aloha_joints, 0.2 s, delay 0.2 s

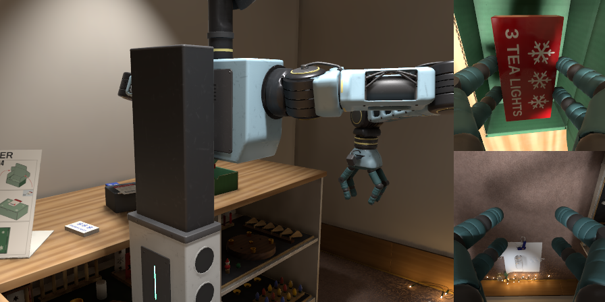R joints 105 73 -119 133 82 -76 -30, 350 -249 912, 1 0 -100, 0 100 0, 50, tips 18 -33 131, 19 33 131, -19 33 131, -19 -33 131. L joints 100 81 -118 100 82 -74 -73, 421 469 880, -1 12 -99, 5 99 12, 52, tips 18 33 131, 19 -36 131, -19 -35 131, -19 33 131. Torso joints 708. Base. Camera -671 -694 1230, 72 67 -18, 68 -73 0
[1.751, 1.422, -2.066, 1.737, 1.425, -1.300, -1.272, 0.47, 0.018, 0.033, 0.131, 0.019, -0.036, 0.131, -0.019, -0.035, 0.131, -0.019, 0.033, 0.131, 1.830, 1.274, -2.083, 2.324, 1.438, -1.321, -0.521, 0.44, 0.018, -0.033, 0.131, 0.019, 0.033, 0.131, -0.019, 0.033, 0.131, -0.019, -0.033, 0.131, 0.708, 0.000, 0.000, 0.000]

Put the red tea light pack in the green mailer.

[1.728, 1.348, -2.057, 1.647, 1.451, -1.265, -1.299, 0.34, 0.018, 0.023, 0.129, 0.019, -0.019, 0.128, -0.019, -0.018, 0.128, -0.019, 0.018, 0.128, 1.830, 1.276, -2.083, 2.326, 1.438, -1.321, -0.521, 0.44, 0.018, -0.033, 0.131, 0.019, 0.032, 0.131, -0.019, 0.033, 0.131, -0.019, -0.033, 0.131, 0.708, 0.000, 0.000, 0.000]
